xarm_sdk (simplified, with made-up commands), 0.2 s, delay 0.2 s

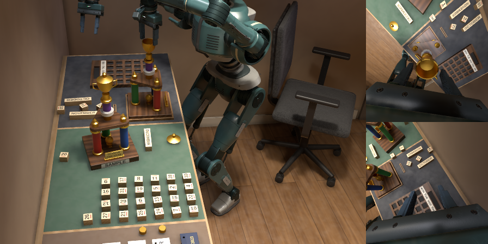R 468 -403 276, 36 30 -88, 64 -77 0, 54. L 378 -61 349, 0 -1 -100, 12 -99 1, 67. Base. Camera 1368 1315 1202, -52 -60 -60, -77 63 4
right.set_servo_cartesian([467.5, -403.0, 275.6, -179.9, -28.1, 39.9])
right.set_gripper_position(421)
left.set_servo_cartesian([377.5, -61.4, 348.6, 179.6, 0.3, 6.9])
left.set_gripper_position(521)
base.move(0.0, 0.0, 0.0)

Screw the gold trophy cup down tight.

right.set_servo_cartesian([467.5, -403.2, 275.8, -179.9, -28.1, 40.0])
left.set_servo_cartesian([377.0, -61.4, 345.8, 179.9, 0.4, 56.2])
base.move(0.1, 0.2, 0.0)
